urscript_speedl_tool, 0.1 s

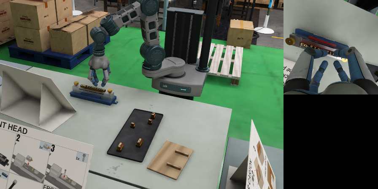R -199 744 1406, 0 100 1, 69 1 -72, 33, tips 0 -26 158, 26 0 157, 0 26 157, -26 0 157. Base. Camera 1703, 2 50 87, 100 -4 0

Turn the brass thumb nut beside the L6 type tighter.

speedl(in_tool([0.019, 0.100, 0.000, 0.02, -0.01, -1.86]), a=5)
rq_move(202)
set_thumb([0.000, 0.000, 0.000])
set_index([0.000, 0.000, 0.000])
set_middle([0.000, 0.000, 0.000])
set_ring([0.000, 0.000, 0.000])
set_base([0.000, 0.000, 0.00])
